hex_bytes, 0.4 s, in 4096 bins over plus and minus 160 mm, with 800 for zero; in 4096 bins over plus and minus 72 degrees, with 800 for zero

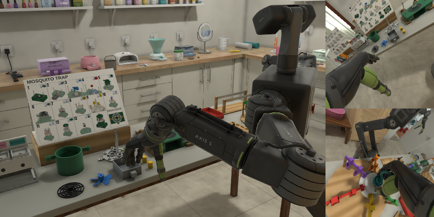R 589 521 1613, 0 100 -1, -31 0 -95, 29, tips 15 25 124, 21 69 125, 4 70 125, -12 67 121, -27 69 109. L -49 427 723, 0 100 0, 64 0 -76, 96, tips 15 12 123, 21 -106 124, 4 -106 125, -13 -107 122, -28 -104 102. Base. Camera 646, -1 33 94, 100 2 0

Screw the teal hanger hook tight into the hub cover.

8017FC803800800800E1380A89E7BE7F67887DF7FC7B97ED7FF7DB8007FF7DD8008067FD7FD800800800000800800800800800800800800800800800800800800800800800800
